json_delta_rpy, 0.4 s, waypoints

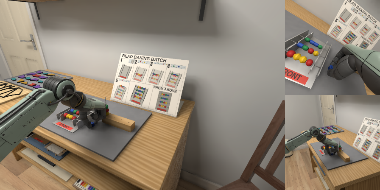R 544 -52 791, 2 9 -100, 97 -25 0, 5, tips 20 39 149, 21 74 150, 8 52 90, -14 48 80. Base. Camera 90 -430 1208, 85 27 -45, 30 -95 1

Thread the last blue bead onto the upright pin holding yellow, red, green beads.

{"arm": {"position": {"x": 0.2, "y": -0.1, "z": -0.7}, "grip": 0.00, "thumb": {"thumb_x": 0.0, "thumb_y": 5.7, "thumb_z": -1.5}, "index": {"index_x": 0.6, "index_y": -5.3, "index_z": -1.1}, "middle": {"middle_x": -0.1, "middle_y": 0.1, "middle_z": -1.4}, "ring": {"ring_x": 0.0, "ring_y": 0.0, "ring_z": -1.5}}, "base": {"forward": -0.1, "left": 0.0, "turn_left": 0.0}}
